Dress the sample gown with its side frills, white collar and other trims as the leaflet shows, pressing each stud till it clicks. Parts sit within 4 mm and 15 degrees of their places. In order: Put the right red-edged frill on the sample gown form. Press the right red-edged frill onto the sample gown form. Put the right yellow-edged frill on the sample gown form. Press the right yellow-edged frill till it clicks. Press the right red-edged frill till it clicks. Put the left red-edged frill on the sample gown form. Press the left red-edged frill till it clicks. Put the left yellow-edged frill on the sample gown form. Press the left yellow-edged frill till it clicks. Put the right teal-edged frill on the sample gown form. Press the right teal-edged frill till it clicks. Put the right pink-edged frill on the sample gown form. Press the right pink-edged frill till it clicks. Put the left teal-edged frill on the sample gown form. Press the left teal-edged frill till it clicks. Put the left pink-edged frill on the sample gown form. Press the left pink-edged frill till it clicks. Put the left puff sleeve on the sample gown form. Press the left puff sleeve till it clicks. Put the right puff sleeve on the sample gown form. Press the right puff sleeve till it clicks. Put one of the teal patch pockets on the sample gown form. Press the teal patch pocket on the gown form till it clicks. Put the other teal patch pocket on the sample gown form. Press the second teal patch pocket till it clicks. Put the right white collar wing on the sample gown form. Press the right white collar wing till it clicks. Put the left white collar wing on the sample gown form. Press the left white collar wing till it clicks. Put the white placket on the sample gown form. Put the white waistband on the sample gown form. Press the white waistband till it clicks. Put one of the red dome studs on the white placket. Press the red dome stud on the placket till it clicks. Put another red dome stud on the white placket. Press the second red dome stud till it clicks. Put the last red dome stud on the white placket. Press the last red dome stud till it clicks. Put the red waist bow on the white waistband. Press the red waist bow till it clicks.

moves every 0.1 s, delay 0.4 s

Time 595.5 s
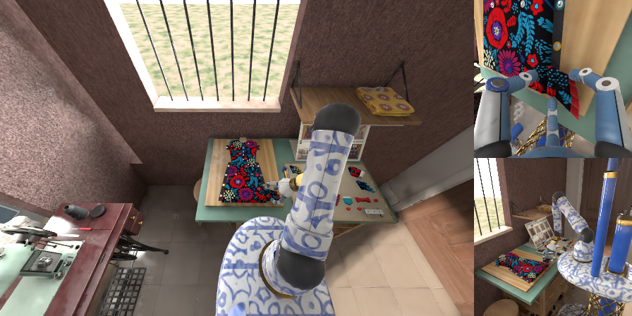C551 R547691346451585520579553469058t500464646i533518646m466518646e558559325 E500552

R500500500
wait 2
R500502500
R500503500t500499500i499500500m501500500
Rt500496500i502502500m499502500
R500498499t500493500i504503500m497503500
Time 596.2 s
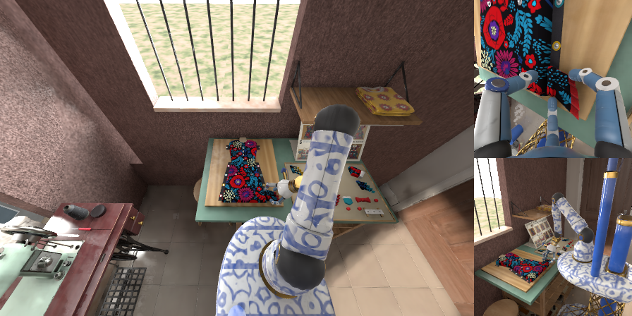C551 R546692346451585521579553468058t500464646i533518646m466518646e559561326 E500552

R500490499m497503500
R501483499499500499500
R504487498496500491500
R507496496493500483500
R510501495491500477500
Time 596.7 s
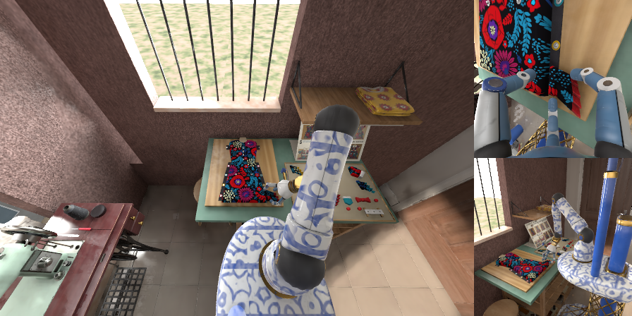C551 R546693346451585521579553468065t500459646i535520646m465520646e559561326 E500552

R512502494490500474500
R512502495491500475500
R510502497493501478500
R506504498495501485500
R503506499497500492500
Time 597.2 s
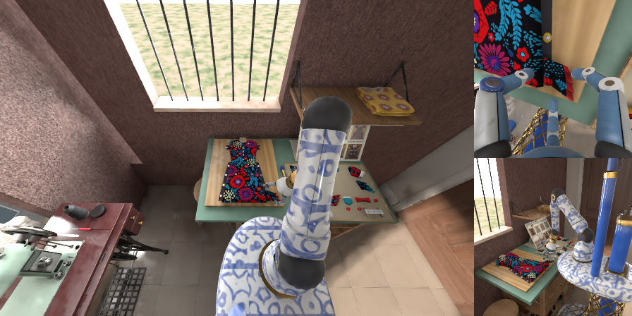C551 R551689344474596512589529464069t500457646i537521646m463521646e548553321 E500552

R502506500
R501506500
R500507500500500499500
R500508500
R500511500
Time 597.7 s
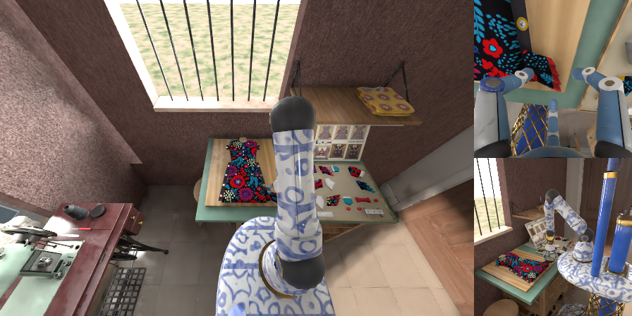C551 R555691342499600503592502462069t500457646i537521646m463521646e530553322 E500552

R500512500
R500513500
Rt500498502
Rt500497503
Rt500497504
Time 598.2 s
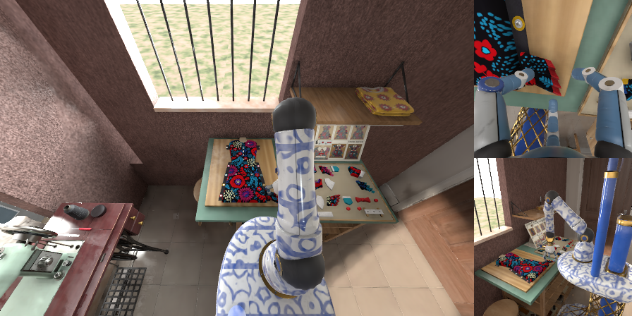C551 R555694343499600503592502462069t500458645i537521646m463521646e532555325 E500552

R501509499t500498503i499500500m501499500
R500504499499500497500t500501502i495497500m505497500
R500498500499500498500t500506500i489494498m511494498
R501493500t500499501i501500500m499500500
R502490501i504502501
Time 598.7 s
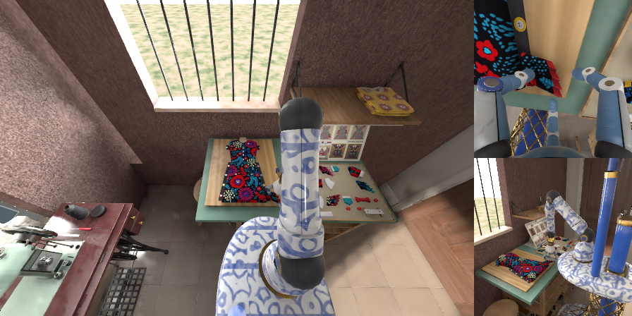C551 R555694343497600504592505462068t500459645i537521646m463521646e536555325 E500552

R507490509500500500500m494503501
R514493520501500504500
R523496533502500509500
R530499542503500513500
R534500548505500516500
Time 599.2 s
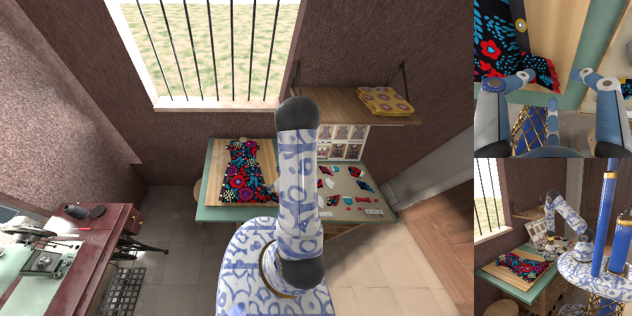C551 R555691343497600504592504462065t500459646i535520647m465520646e533554323 E500552

R535501550506500517500
R535501550506500518500e545536518
R534501549506500517500
R533501547506500516500
R530501543505500514500
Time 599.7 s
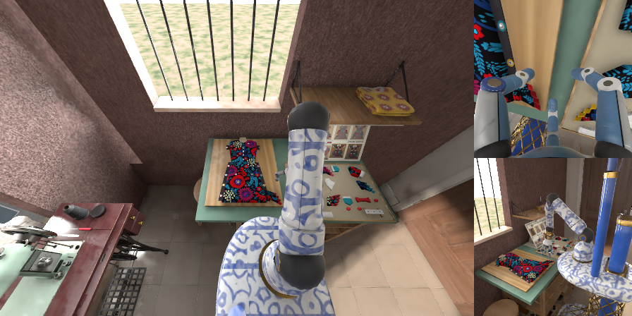C551 R568690363478597508590524463067t500458647i536521647m464520647e543560329 E500552

R522500531504500510500
R514500520503501506500
R506500509503501503500
R502500503
hold
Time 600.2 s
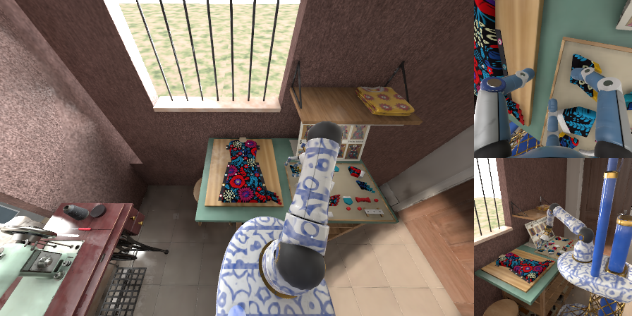C551 R584690386453587514580549466067t500458647i536521647m464521647e565581337 E500552

hold
hold
R504500503
R508501505500501500500
R511502506
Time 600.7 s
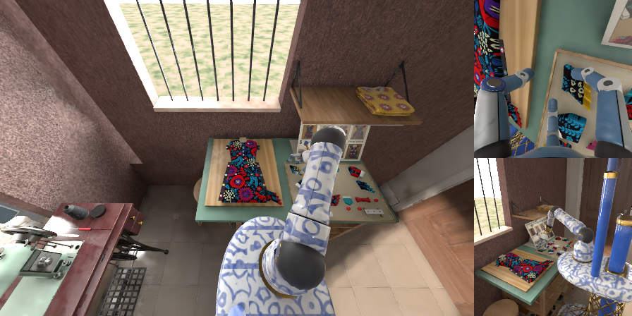C551 R587690390450585517578553467067t500458647i536521647m464520647e570587337 E500552

R510502506
R506501504
hold
hold
hold
hold
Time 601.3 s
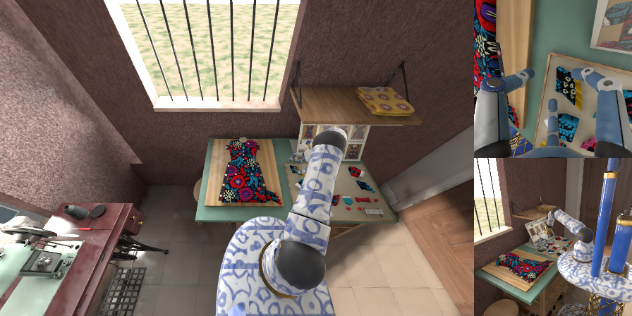C551 R590691392450585517578553467067t500458647i536521647m464520647e573591337 E500552

R506502495498500502500t500498500i502501500m498501500
R512504490497500504500
R511506492
R504507497
R499507499
R499506499
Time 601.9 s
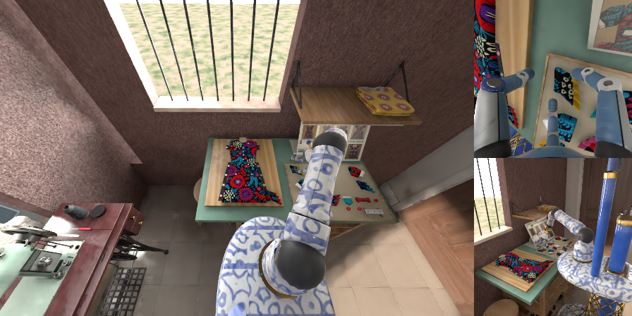C551 R592691392449585516578553466068t500458647i536521647m464521647e574592337 E500552

R497504496
R494501494
R493500494499500500500
R494499494
R494500494
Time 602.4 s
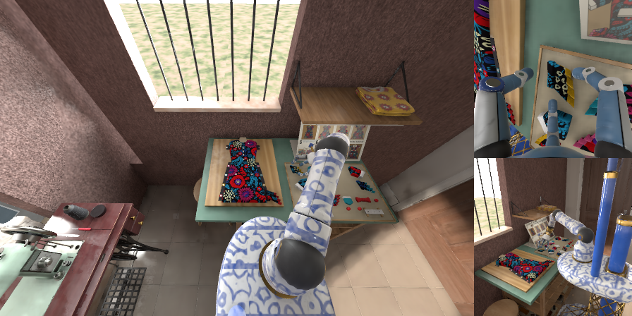C551 R594694390447583515576555465071t500457647i538522647m462521647e577596336 E500552

R494499494
R494498494
R496497496
R498494498500500500500
R499490502
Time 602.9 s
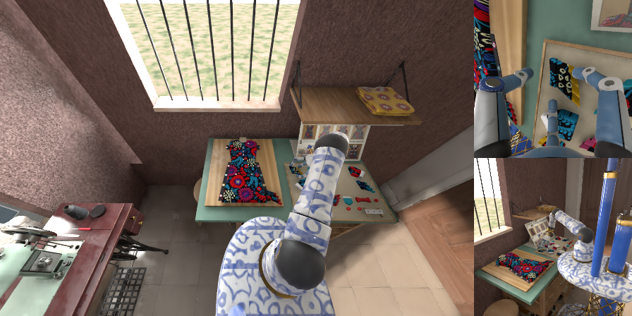C551 R591695387447583514576554465071t500457647i538522647m462521647e575593336 E500552

R494490506502500498500
R489493509503500497500
R491496507502500497500
hold
hold
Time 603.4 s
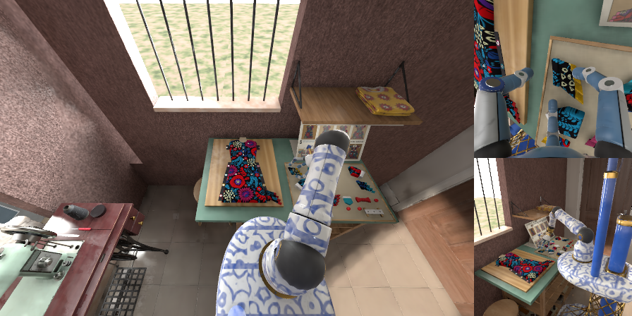C551 R589693385447584515576554465071t500457647i538522647m462521647e574589336 E500552

R500500500
hold
hold
R506502503499494502500
R510505504498489503500
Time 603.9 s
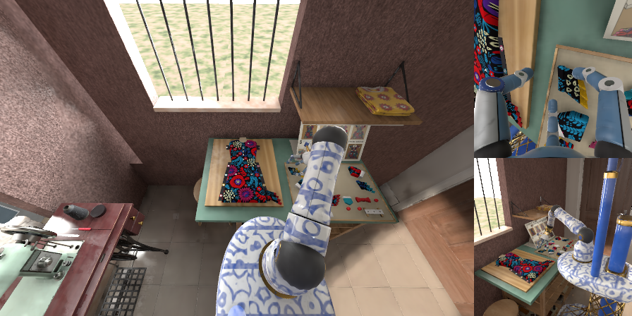C551 R586690388450585517578553466071t500457647i538522647m462521647e570585336 E500552

R509508503498490503500
R504508501499495502500
R501508500
R500508499
R498505497
R497501494
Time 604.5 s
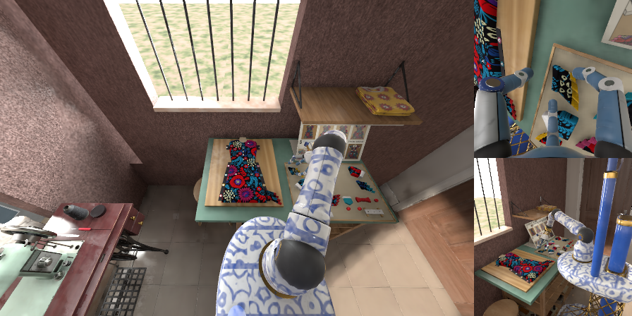C551 R589692389446584509580554474071t500457647i538522647m462521647e574594337 E500552

R497499493
R497499493
R498495496
R499491499e494494501
R498490502501500498500
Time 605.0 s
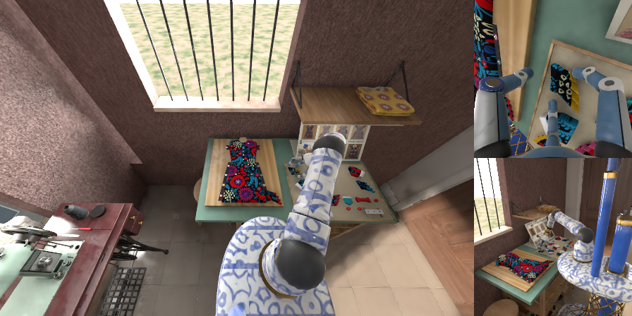C551 R588695387445583508580555474071t500457647i538522647m462521647e575596337 E500552

R495490504503500496500
hold
R498497500
R500500500
hold
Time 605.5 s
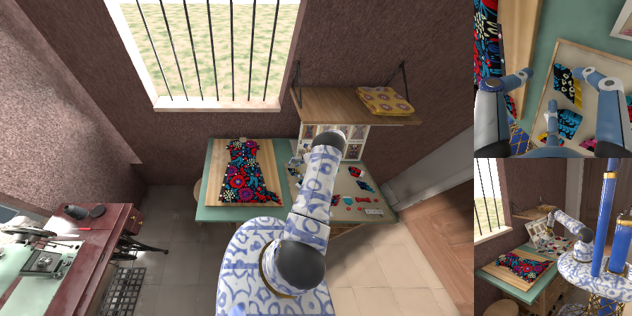C551 R587692387447584510581554475071t500457647i538522647m462521647e572592337 E500552

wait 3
R499505501501498500500
R498511502501496500500
R498513501500497500500
R499512500
R500510500
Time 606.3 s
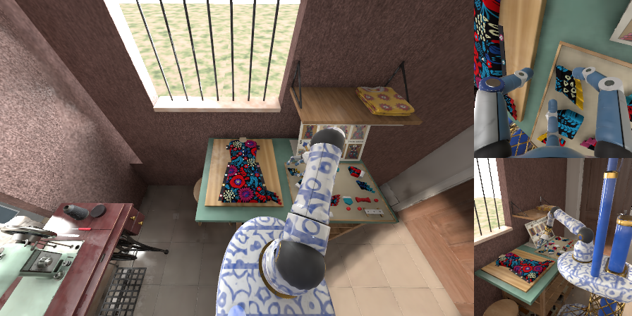C551 R587691387448585511581553476071t500457647i538522647m462521647e571589337 E500552

R501508500
R500505500
hold
Ri501504501
R498502500499499501500m500501500
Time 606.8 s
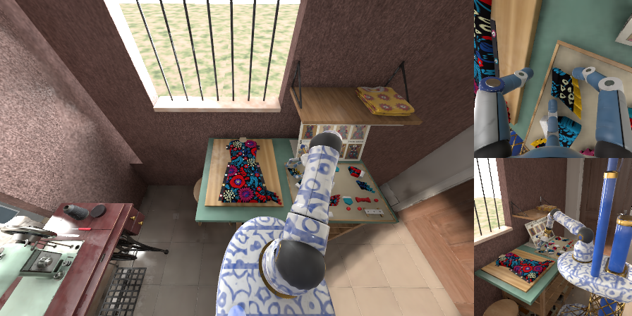C551 R586697388448585509582553479071t500457647i538521647m462521647e572594338 E500552

Ri502505501
Ri502505501
Rt500503500i498502501m502499500
R499501499t500505500i496499501m504497500
R499500499t500505500
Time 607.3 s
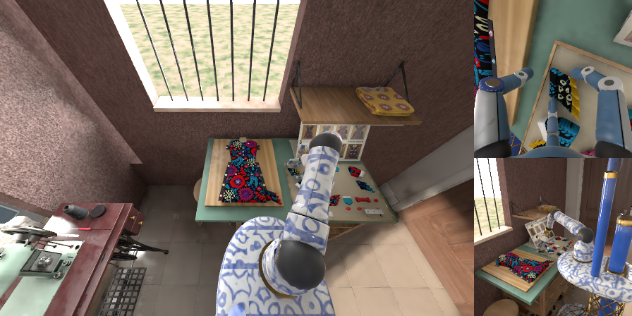C551 R586697388448585509582553480070t500457647i537519646m462522647e572594338 E500552

Rt500505500i495499500m504497500
Rt500505500i495499500m504498500
R499500500500500500500t500504500i499501500m505498500
Rt500501499i497499499m503499499
hold
R500499500t500499500i496499499
R500495500
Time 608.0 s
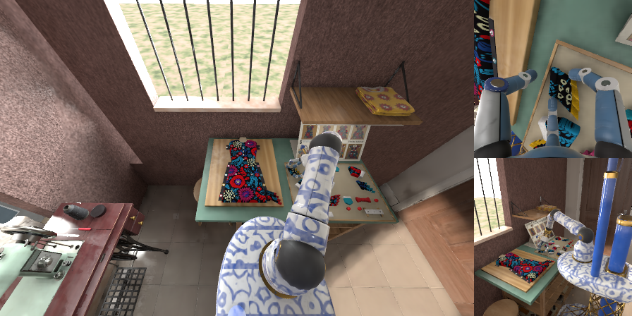C551 R586697388448585509582553480059t500464647i533518647m466519647e572594338 E500552

R500490500
R500488500
R501488500
R500492500
R500497500
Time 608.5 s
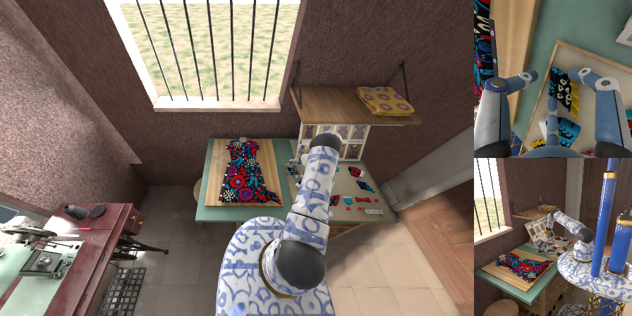C551 R586696388448585509582553480058t500464646i533517646m467518646e572594338 E500552

hold
hold
hold
hold
hold
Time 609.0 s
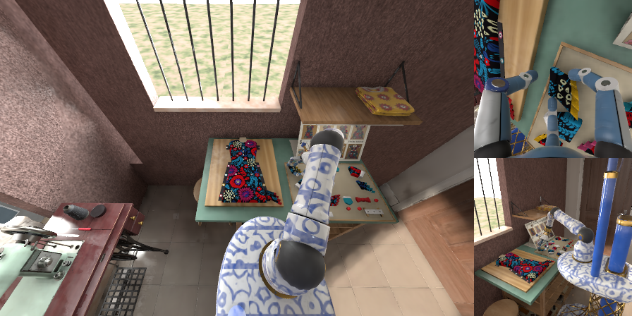C551 R586692388448585509582553480058t500464646i533517646m467518646e571590338 E500552

hold
R493497496
R485494491499501500500
R470490483497502499500
R458488476496503498500
R447490469496503498500
R442494466495503498500
R444498467495503499500e465472492
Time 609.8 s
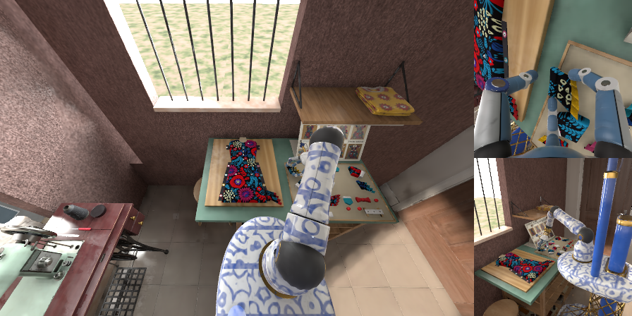C551 R582691385448585509582553478058t500464646i533517646m467518646e569587337 E500552

R449501470495503499500
R462502478
R476501486498500500500
R489500493498500500500
hold
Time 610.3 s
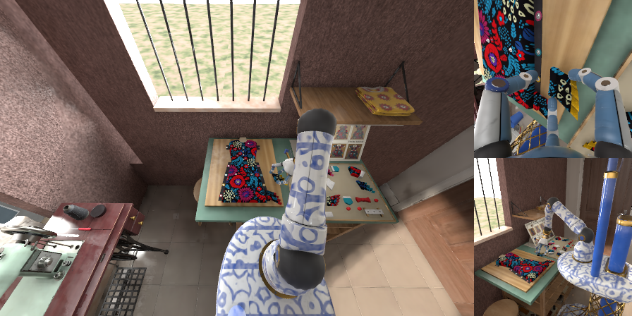C551 R555688369451587507582548470058t500464646i532517646m467518646e553568333 E500552

hold
hold
hold
hold
hold
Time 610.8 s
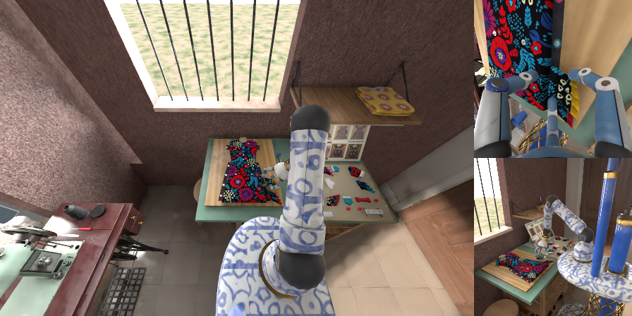C551 R546688364452588505582547467058t500464646i532517646m467518646e546564331 E500552

R496501498502498501500
R493503497503496503500
R493507498502496502500
R495510499501498501500
R496510500
R498508500
hold
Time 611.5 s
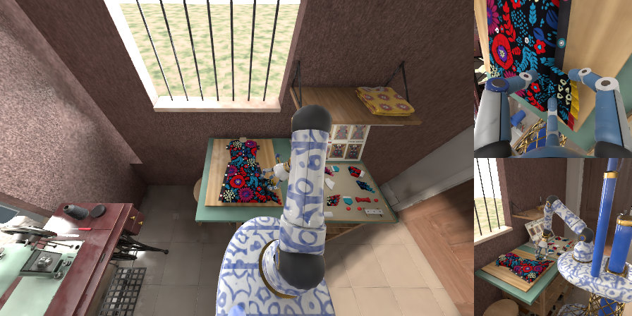C551 R544689364450586505582550471058t500464646i532517646m467518646e547564332 E500552

hold
hold
hold
Ri497500500
Rt500497500i500501500m500501500
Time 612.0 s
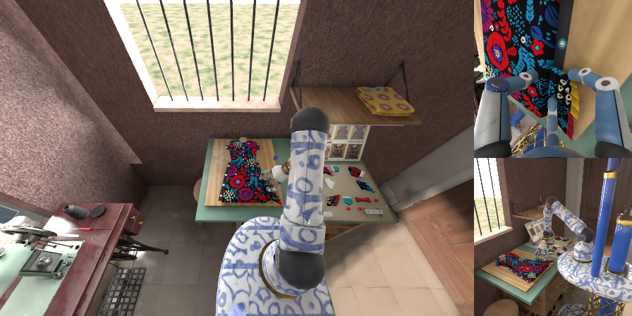C551 R542693364449586505582550472058t500464646i532517646m467518646e548567333 E500552

Rt500494500i503503500m498503500
R501500499t500493500i504504500m497503500
Rt500496500i504503500m497503500
Rm496503500
R500499500
R499498500m497502501
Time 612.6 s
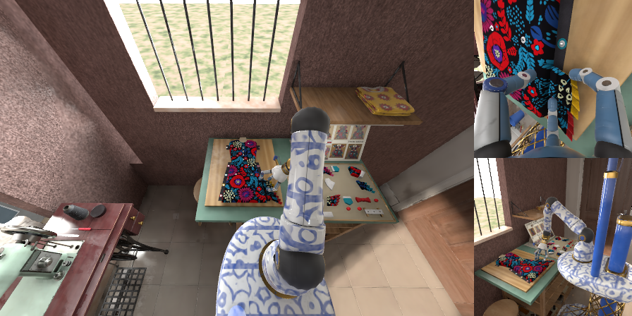C551 R542693364449586505582550472063t500460646i534519646m466519646e548567333 E500552

R499497500
R500496500m500500501
R500495500m501499500
R500493500
R502493499499500495500
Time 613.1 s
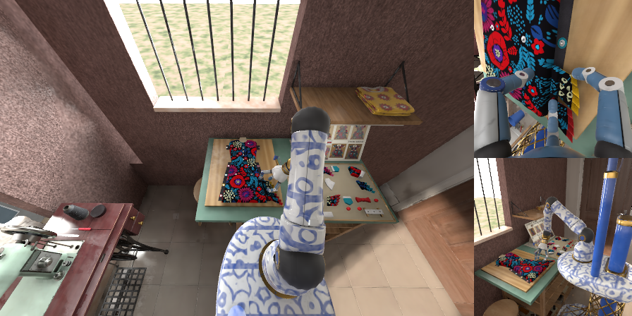C551 R542692363449586505582550472070t500458646i537521646m462522647e548567333 E500552

R505496497498499485500m501500500
R508498495497500475500
R510499494497500469500
R511499494497500467500
R511499495497500469500
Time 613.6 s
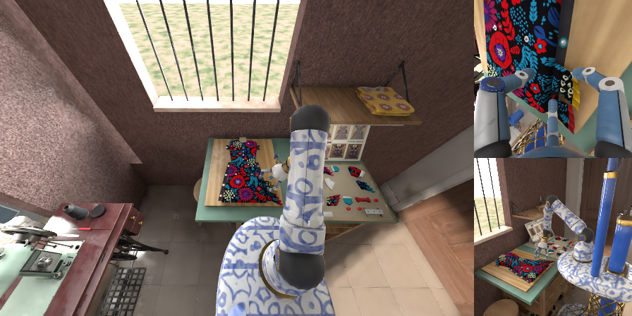C551 R543690363454589504584545472070t500458646i537521646m462521647e546564332 E500552

R508500497497500476500
R505503498498500485500
R503506499499500493500
R501506500500500497500
R500506500
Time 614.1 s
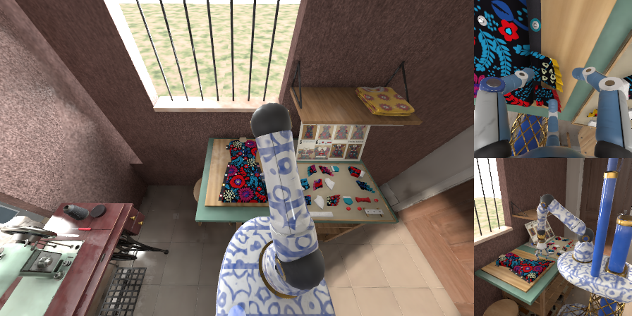C551 R550689360502600499596497471069t500458646i537521646m463522647e521560326 E500552

R500507500
R501509500
R501513500
R501515499t500499501
R502514499t500497502
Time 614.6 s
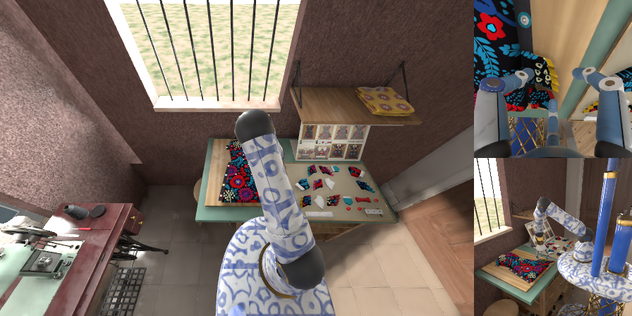C551 R551692360512599498595488470069t500458646i537521646m463522647e511564326 E500552

Rt500496503
Rt500495504
hold
R502509499499500496500t500494505
R501502500499500498500t500493504
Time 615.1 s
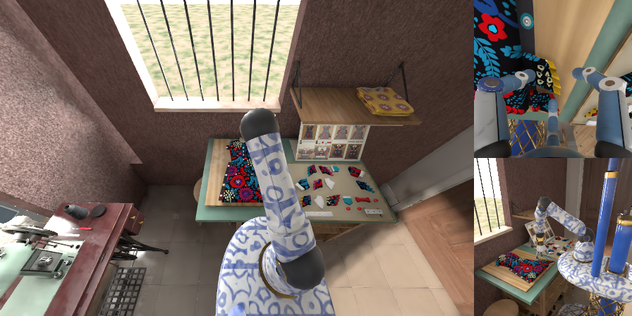C551 R550694361508600499595492471068t500461644i537521646m463522647e514564328 E500552

R501497500t500492504
R501493499
R501490493498499497500
R504489484497496499500t500502498
R508490473496492502500t500504497
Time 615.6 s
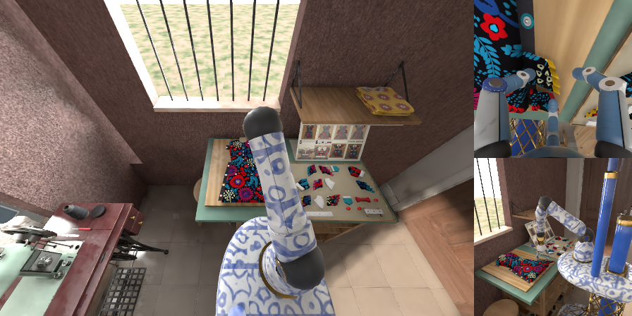C551 R551693360507600500595493471069t500458648i537521646m463522647e516563328 E500552

R510494459495488507500
R511499452494486510500t500502499e536483495
R512505451494486510500
R510508458495488509500
R506508471497492507500
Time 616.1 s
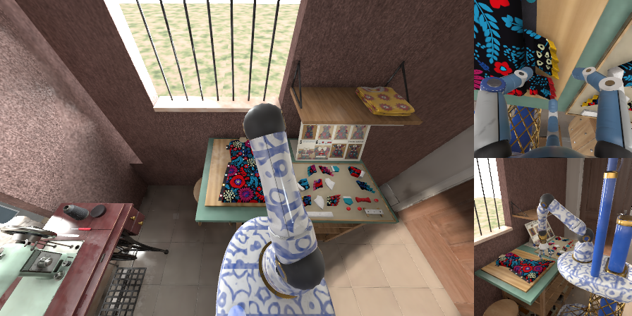C551 R553688351507600496598492479071t500456647i537521646m463522647e516558324 E500552

R504505484498496504500
hold
R500501498
R500500500500500500500
R500500500
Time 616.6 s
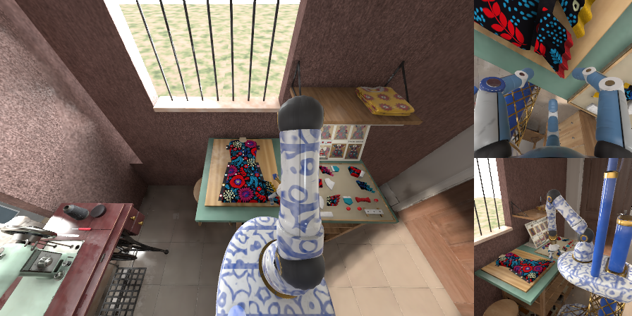C551 R557691331494599489600506499070t500457647i537521646m463522647e534553323 E500552

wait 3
R500503499
R500507499
R500509499
R500509499
R500506499
R500503500
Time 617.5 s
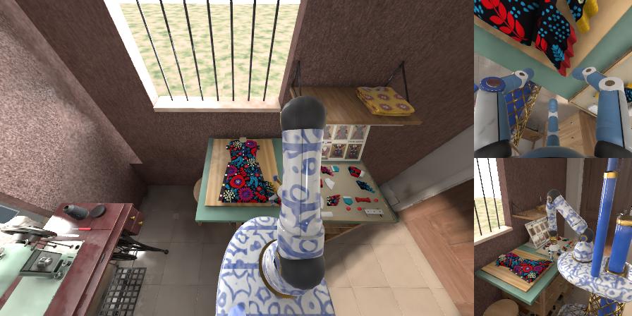C551 R557692330493599488600507500070t500457647i537521646m463522647e536554323 E500552

R499501500
R498501501
R498500501
R497500501
R497500501
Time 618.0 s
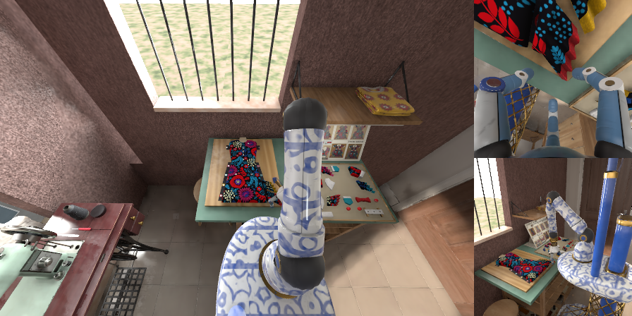C551 R557696329493599488600507500070t500457647i537521646m463522647e539556326 E500552

R497500501
hold
hold
hold
R499499501
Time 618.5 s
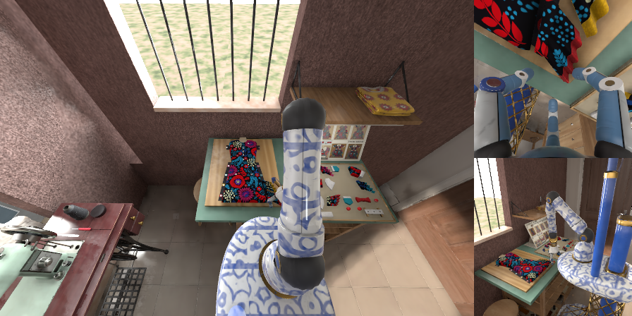C551 R556696330493599488600507500070t500457647i537521646m463522647e538556326 E500552

R498499502
R497500502
R497500502
hold
hold
hold
